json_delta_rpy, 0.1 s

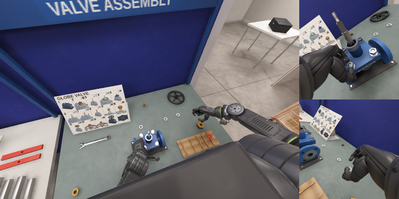R 332 -390 202, -1 40 -92, 93 34 14, 12, tips 14 22 90, 14 57 92, 5 37 62, -8 34 56, -18 33 50. L 283 -47 134, 0 -21 -98, -100 1 0, 12, tips 14 -22 90, 14 -57 92, 5 -37 62, -8 -35 55, -18 -34 48. Base. Head -18 53. Camera 121 -26 803, 57 -19 -80, -31 -95 0

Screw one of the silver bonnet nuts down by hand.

{"left": {"position": {"x": -0.2, "y": -0.3, "z": 9.5}, "ring": {"ring_x": 0.0, "ring_y": 1.0, "ring_z": 1.1}, "little": {"little_x": 0.4, "little_y": 0.5, "little_z": 1.0}}}
